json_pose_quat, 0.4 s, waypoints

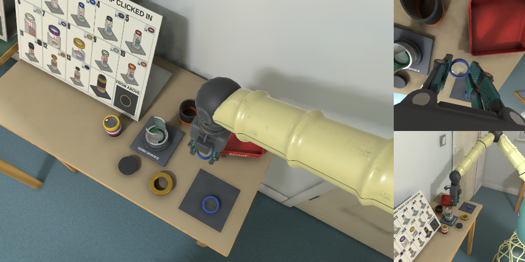R 684 -70 804, -1 0 -100, -21 -98 0, 39. Camera 428 -64 1460, 41 4 -91, 26 -96 8
{"arm": {"position": [0.684, -0.070, 0.804], "rotation": [0.000, -0.994, 0.108, 0.003], "gripper": 0.039}}

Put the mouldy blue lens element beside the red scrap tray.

{"arm": {"position": [0.682, -0.088, 0.761], "rotation": [-0.003, -0.994, 0.109, 0.001], "gripper": 0.029}}
